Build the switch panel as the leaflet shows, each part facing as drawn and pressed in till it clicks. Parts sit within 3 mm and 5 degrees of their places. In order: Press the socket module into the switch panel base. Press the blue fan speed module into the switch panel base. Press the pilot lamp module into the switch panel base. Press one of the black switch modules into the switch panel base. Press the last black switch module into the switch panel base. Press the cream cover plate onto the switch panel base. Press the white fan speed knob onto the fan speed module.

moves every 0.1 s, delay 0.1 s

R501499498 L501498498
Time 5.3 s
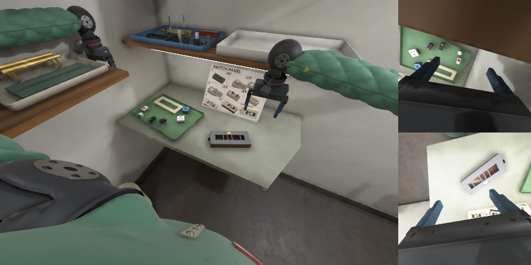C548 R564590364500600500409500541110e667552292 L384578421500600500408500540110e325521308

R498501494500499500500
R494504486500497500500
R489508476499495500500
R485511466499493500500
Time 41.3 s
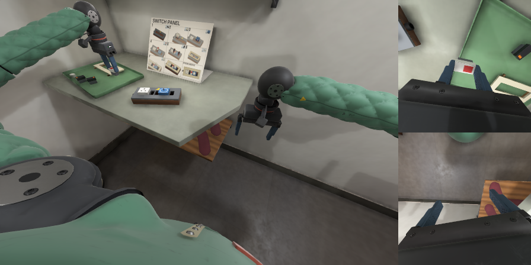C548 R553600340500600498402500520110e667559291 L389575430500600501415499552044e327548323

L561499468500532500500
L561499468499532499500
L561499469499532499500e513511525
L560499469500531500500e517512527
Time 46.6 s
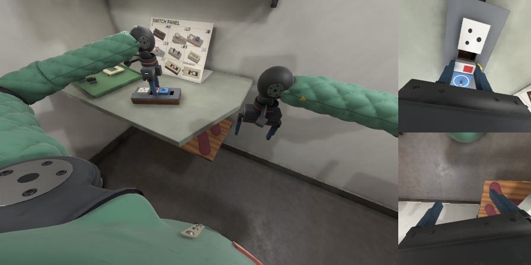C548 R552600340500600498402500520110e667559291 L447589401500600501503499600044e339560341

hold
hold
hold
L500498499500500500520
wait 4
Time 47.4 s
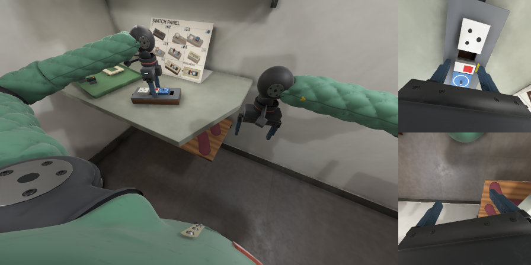C548 R552600340500600498402500520110e667559291 L446589401500600500503500600064e339560341

L500489499
L498473500
L487469503500494500500
L471476509500483500500
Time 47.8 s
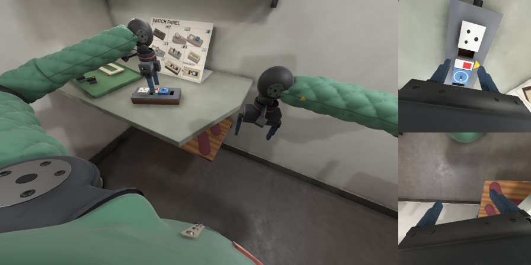C548 R552600340500600498402500520110e667559291 L446582402500600500502500600064e339559342

L454486515500473500500
L444494518500468500500
L440497520500465500500
L439498521500464500500
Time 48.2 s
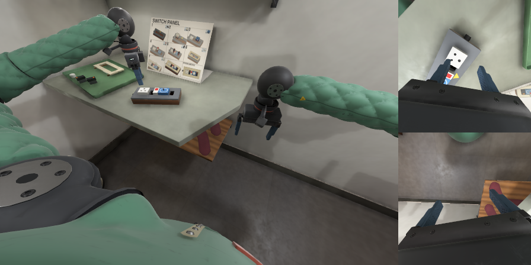C548 R552600340500600498402500520110e667559291 L425578409500600500462500593064e333553332

L441499520500465500500
L439498521501464500500
L439498521501464501500
L439498521500465501500
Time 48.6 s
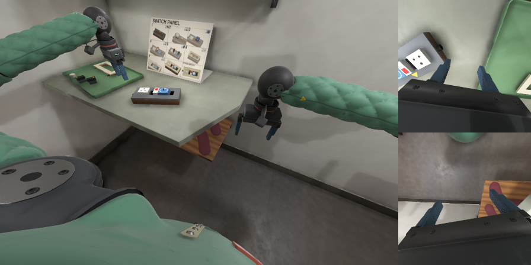C548 R552600340500600498402500520110e667559291 L400578418501600500421500561064e326546319

L439498521500465500500
L440498520500465500500
L438498520501464501500e499501499
L440498520501465501500e501505503
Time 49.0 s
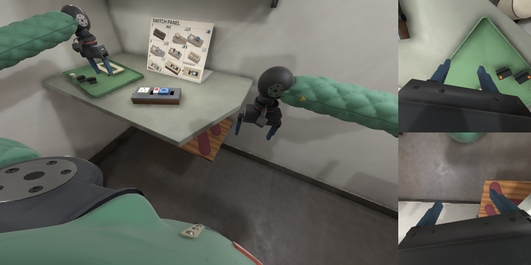C548 R553600340500600498402500520110e667559291 L374577427501600499401501513064e323542313

L440498521501465501500
L441498521500465501500
L443498520500466501500
L444498519500467500500
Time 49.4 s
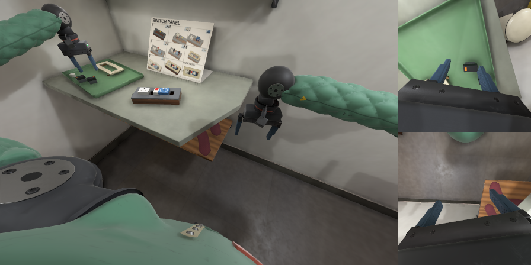C548 R553600340500600498402500520110e668559291 L348577436500600500408500462064e323543313

L453499516501472500500
L463500513501476501500
L474501509501482501500
L484503506500489501500
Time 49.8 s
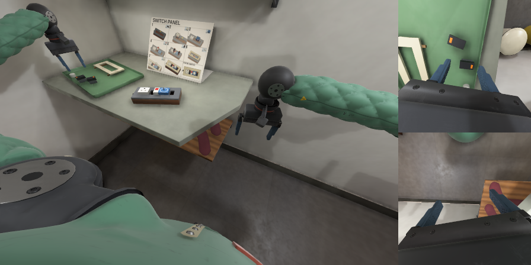C548 R553600340500600498402500520110e668559291 L329578442501600500430501429064e325545317

L491504503500495501500
L494507501
L497506500
hold
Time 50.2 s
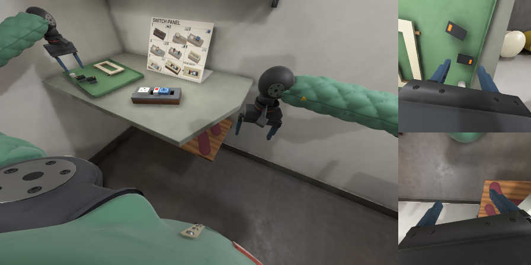C548 R553600340500600498402500520110e668559291 L324581444500600500435500424064e326546319

hold
hold
hold
L500509498500501500500
L499520498
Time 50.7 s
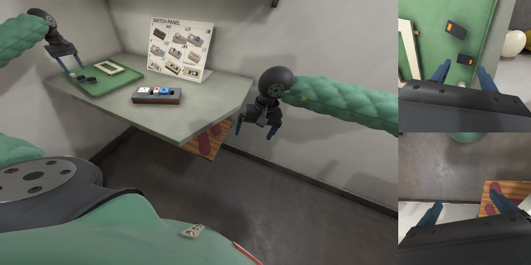C548 R553600340500600498402500520110e668559291 L324581444500600500435500424064e326546319

L499523498
L500518498501501500500
L501510499
L501502499
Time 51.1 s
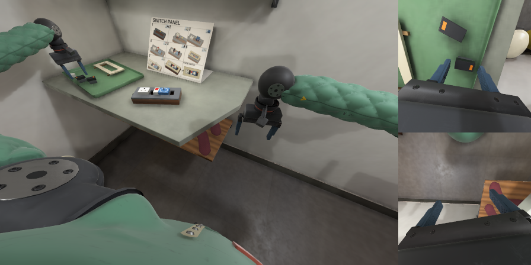C548 R553600340500600498402500520110e668559291 L324591444500600500434500425064e325545317

hold
L501498499500500500470
hold
hold
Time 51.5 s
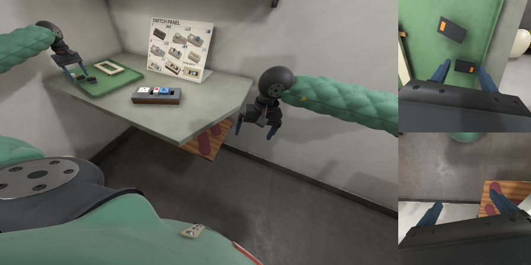C548 R553600340500600498402500520110e668559291 L324592444500600500434500425064e325545317

L500498498
hold
hold
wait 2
L501481499
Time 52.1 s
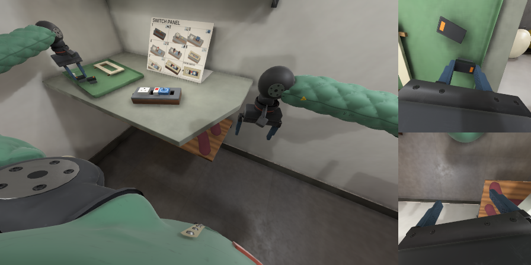C548 R553600340500600498402500520110e668559291 L324592444500600500434500425044e325545317

L502465498
L509459495500503500500
L519464492500508500500
L535476486500520500500
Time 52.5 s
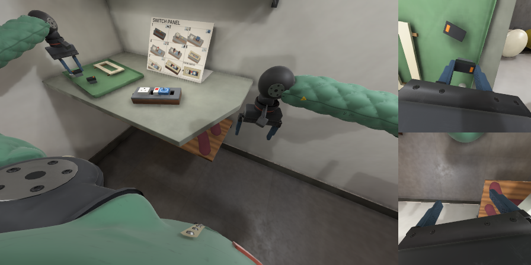C548 R553600340500600498402500520110e668559291 L325581443500600500433500426044e325545318

L548486481500531500500
L556494478500536500500
L561497477500537500500
L562499476500538499500e499503500
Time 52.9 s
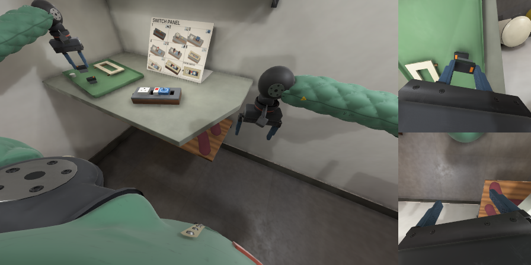C548 R553600340500600498402500520110e668559291 L344575437499600501409500458044e323542313

L561499476499537499500
L561498476499537499500
L562499476499537500500
L564499476500538500500
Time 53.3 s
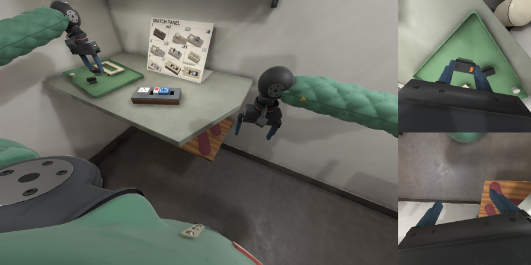C548 R553600340500600498402500520110e668559291 L369575427500600500401500511044e323542312

L564499476500538499500
L562498477500537499500
L563498476500538500500
L562499476499537500500
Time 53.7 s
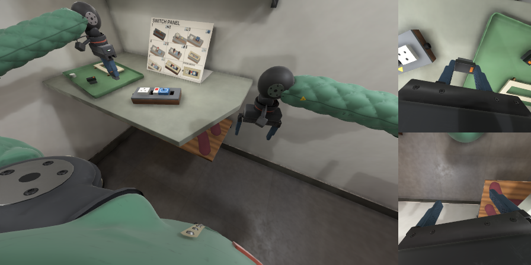C548 R553600340500600498402500520110e667559291 L396575418500600501421499562044e324545316

L562499476499537500500
L559499478500535499500
L555499478500533499500
L547498481500529500500e519515531
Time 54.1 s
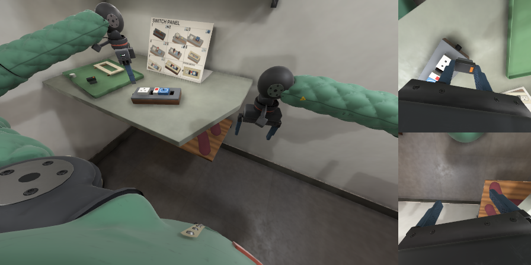C548 R552600340500600498402500520110e667559291 L422575408500600501464499593044e330551328

L537499485500523500500
L525501490499516500500
L516504493499510500500
L509506496
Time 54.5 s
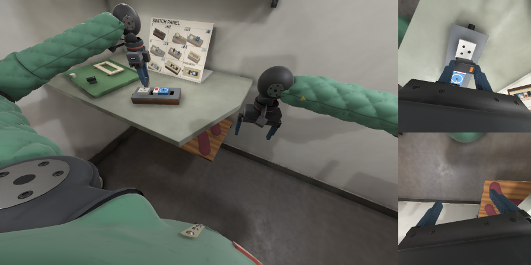C548 R552600340500600498402500520110e667559291 L438575402500600500499500600044e336556337

L505508497
L502506498500500499500
hold
hold
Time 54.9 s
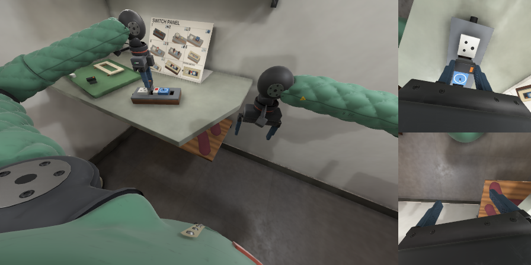C548 R552600340500600498402500520110e667559291 L440579401500600500503500600044e337557338

hold
hold
L501503499
L501507499
L501509499
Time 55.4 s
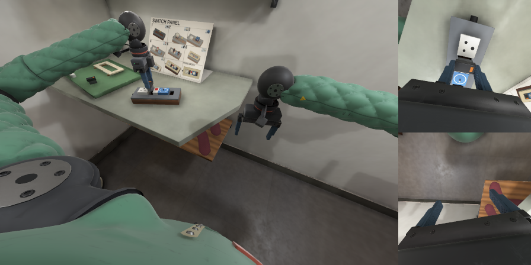C548 R552600340500600498402500520110e667559291 L440580402500600500503500600044e336557338

L500508499
L500508499
L500507499
L501508498
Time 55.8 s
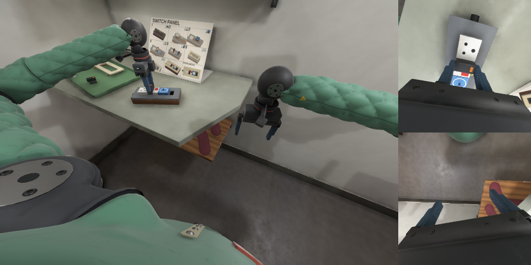C548 R552600340500600498402500520110e667559291 L440584402500600500503500600044e336557337

L501510499
L500511499
L500511499
L500512499
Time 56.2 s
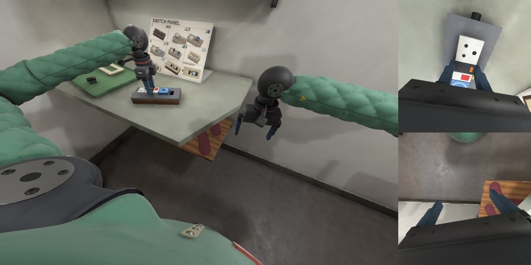C548 R552600340500600498402500520110e667559291 L440589402500600500503500600044e335557336

L501515499
L501516499
L501514499500501500500
L501507499
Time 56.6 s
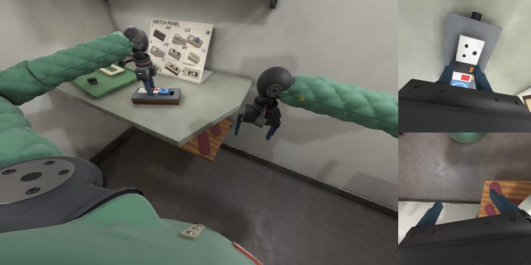C548 R552600340500600498402500520110e666559293 L440589403500600500503500600044e335557337

L500500499
L500498499
hold
L501498498
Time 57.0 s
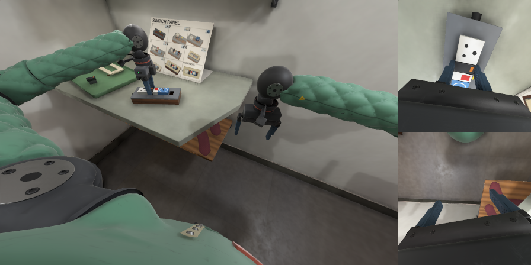C548 R552600340500600498402500520110e667559292 L440588402500600500503500600044e335557336

hold
L501498498500500500520
hold
hold
hold
